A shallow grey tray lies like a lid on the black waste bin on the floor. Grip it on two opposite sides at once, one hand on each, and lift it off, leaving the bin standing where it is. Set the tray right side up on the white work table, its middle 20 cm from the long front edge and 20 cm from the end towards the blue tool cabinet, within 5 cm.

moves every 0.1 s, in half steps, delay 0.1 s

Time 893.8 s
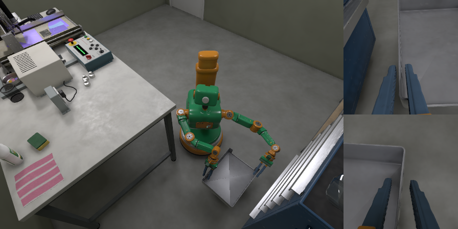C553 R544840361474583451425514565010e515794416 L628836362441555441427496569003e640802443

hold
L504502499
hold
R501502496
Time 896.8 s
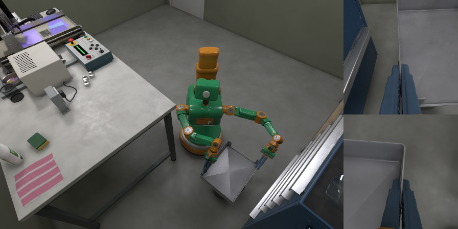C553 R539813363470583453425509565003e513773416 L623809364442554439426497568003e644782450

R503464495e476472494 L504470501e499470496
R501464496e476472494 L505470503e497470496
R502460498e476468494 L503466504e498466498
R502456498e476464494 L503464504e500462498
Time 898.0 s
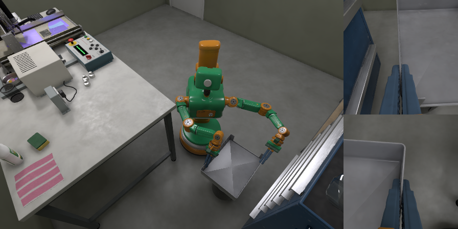C553 R539788363470583453425509565003e513748416 L623784364442554439426497568003e644757450

R501460496e478470494 L502468502e499468496
R501464496e476472494 L503470504e499470496
R504464497e476472494 L505470503e500470498
R504464497e478472494 L505470503e499470496
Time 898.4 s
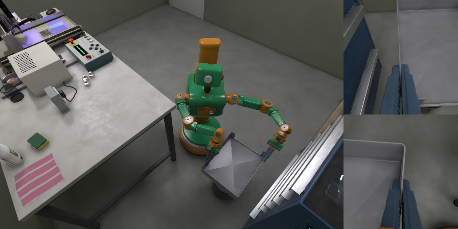C553 R539782363470583453425509565003e513742416 L623778364442554439426497568003e644751450

R501464496e476472494 L502470502e497470496
R501458496e476466494 L502464502e499466496
R502458498e478468494 L503464504e499466496
R502462498e478470494 L505468503e499468496
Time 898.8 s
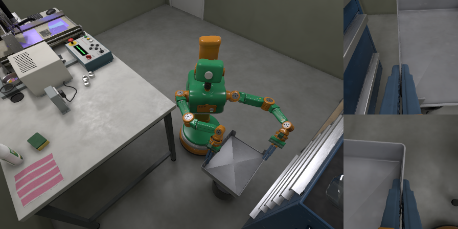C553 R539774363470583453425509565003e513735416 L623770364442554439426497568003e644744450

R502466498e478472494 L505472503e497470496
R504462497e478468494 L505468503e499466496
R501458496e478466494 L503464504e499464496
R501458496e478466494 L503464504e499464496
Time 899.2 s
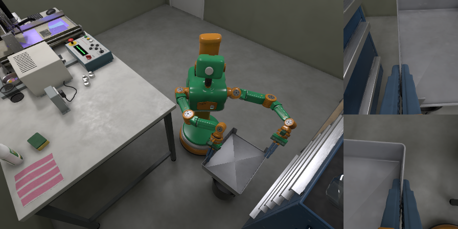C553 R540767363470583453425509565003e513727416 L623763364442554439426497568003e644736450

R502458498e478466494 L503466504e499464496
R502460498e478466494 L505466503e499464496
R502460498e478468494 L503466504e499468496
R502462498e478472494 L503468504e499472496
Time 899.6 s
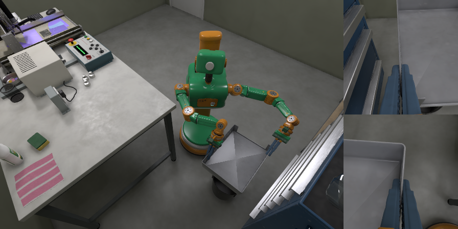C553 R539758363470583453425509565003e513717416 L623754364442554439426497568003e644726450

R502466498e478474494 L503474504e499472496
R504466497e478472494 L504472501e499472494
R504464497e478472494 L504470501e499472494
R501464496e478472494 L503470504e499470496
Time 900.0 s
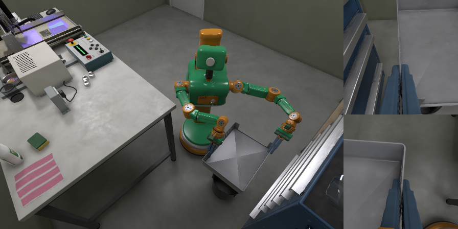C553 R540752363470583453425509565003e513712416 L623748364442554439427497568003e644721450

R501464496e476472494 L503470504e500470498
R502466498e478472494 L503472504e499470496
R502464498e478472494 L503470504e499472496
R502466498e478474494 L503472504e499472496
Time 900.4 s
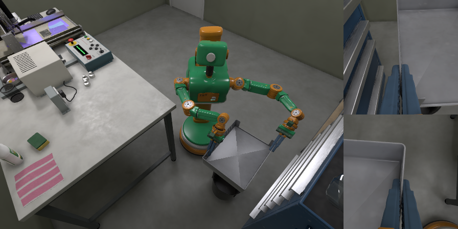C553 R539745363470583453425509565003e513705416 L623741364442554439426497568003e644714450

R502466498e478474494 L503472504e499472496
R502466498e478474494 L503472504e497474494
R502460498e478468494 L503466504e497466494
R502458498e478462494 L503464504e499460496
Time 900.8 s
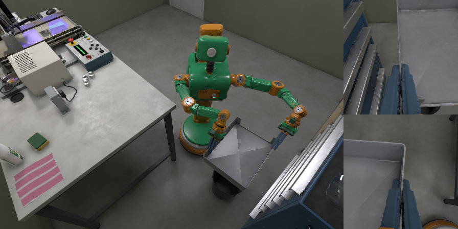C553 R539738363470583453425510565003e512699416 L623734364442554439426497568003e644708450

R502460498e478466494 L503466504e499462496
R502466498e478472494 L503474504e499468496
R502474498e478478494 L503480504e499474496
R502480498e478486494 L503486504e497484496
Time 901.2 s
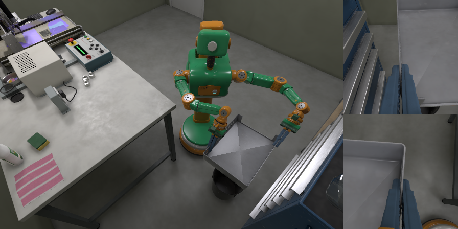C553 R539731363470583453425509565003e512691416 L623727364442554439426497568003e644699450

R502486498 L503492504
hold
hold
hold
